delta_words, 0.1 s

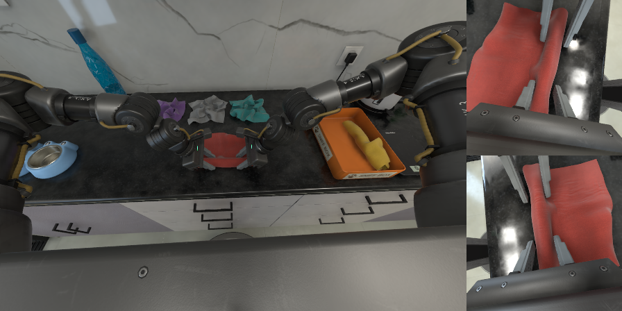R 26 500 310, -51 86 6, -5 -10 99, 38. L -82 501 308, 50 86 11, 4 11 -99, 37. Base. Head -3 56. Camera 521, 0 83 56, 100 0 0

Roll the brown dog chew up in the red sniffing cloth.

R near 1 close 2 L near 1 tipaway 0 close 2 B500500500
